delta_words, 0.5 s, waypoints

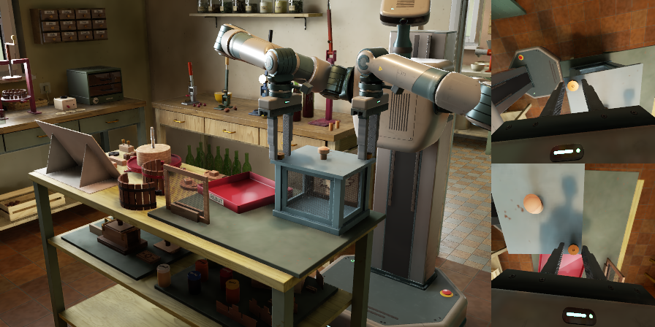R 94 404 1344, 0 100 0, -74 0 -67, 44. L 341 405 1338, 0 100 0, -67 0 -74, 44. Base. Camera 611, 0 31 95, 100 1 0

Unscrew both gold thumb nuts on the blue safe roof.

R down 1 away 1 tipaway 0 close 30 L down 1 tipaway 0 close 29 B500500500
